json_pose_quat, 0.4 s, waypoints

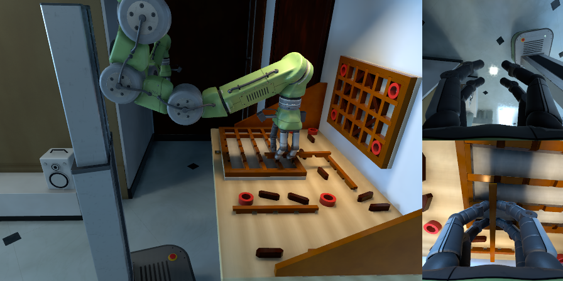R 448 -288 56, -1 0 -100, 17 99 0, 6, tips 19 -10 146, 18 12 146, -18 11 146, -18 -12 146. L 205 481 57, 1 0 -100, -18 -98 0, 30, tips 18 23 147, 18 -23 147, -18 -23 147, -18 23 147. Base. Camera 20 -927 445, 27 86 -43, 96 -29 1
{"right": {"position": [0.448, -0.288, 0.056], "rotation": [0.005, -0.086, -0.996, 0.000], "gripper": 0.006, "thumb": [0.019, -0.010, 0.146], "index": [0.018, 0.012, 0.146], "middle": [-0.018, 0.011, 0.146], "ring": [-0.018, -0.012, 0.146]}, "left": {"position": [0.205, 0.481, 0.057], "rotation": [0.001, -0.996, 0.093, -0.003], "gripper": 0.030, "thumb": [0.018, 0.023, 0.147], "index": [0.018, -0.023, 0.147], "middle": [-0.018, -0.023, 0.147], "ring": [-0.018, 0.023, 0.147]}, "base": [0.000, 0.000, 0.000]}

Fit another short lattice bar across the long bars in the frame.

{"right": {"position": [0.443, -0.202, 0.057], "rotation": [0.003, -0.110, -0.994, -0.003], "gripper": 0.000, "thumb": [0.019, 0.002, 0.140], "index": [0.018, -0.008, 0.137], "middle": [-0.018, -0.008, 0.138], "ring": [-0.018, 0.008, 0.137]}}
